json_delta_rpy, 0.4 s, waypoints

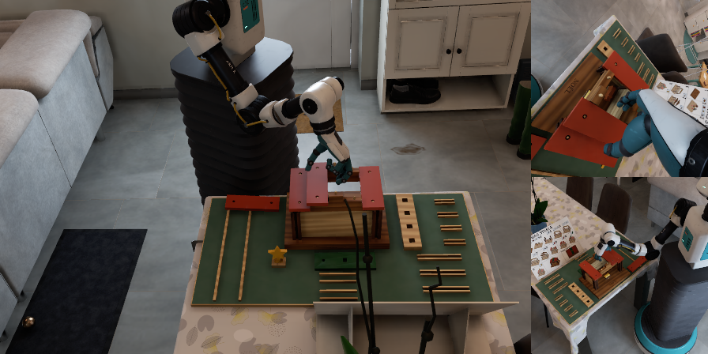R 465 -257 229, -28 -36 -89, 85 35 -40, 76, tips 15 1 124, 24 92 125, 6 92 125, -10 40 66, -21 39 59. Base. Camera 1051 -1265 1254, -47 59 -66, 83 55 -9

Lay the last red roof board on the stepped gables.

{"arm": {"position": {"x": -11.2, "y": -4.5, "z": 16.8}, "rotation": {"roll": 17.7, "pitch": -12.4, "yaw": 10.4}, "thumb": {"thumb_x": 0.0, "thumb_y": -0.5, "thumb_z": 0.2}, "index": {"index_x": 0.0, "index_y": -0.2, "index_z": 0.0}, "middle": {"middle_x": 0.0, "middle_y": -0.2, "middle_z": -0.3}, "ring": {"ring_x": 0.0, "ring_y": 0.0, "ring_z": 0.2}, "little": {"little_x": 0.7, "little_y": -0.1, "little_z": -0.1}}}
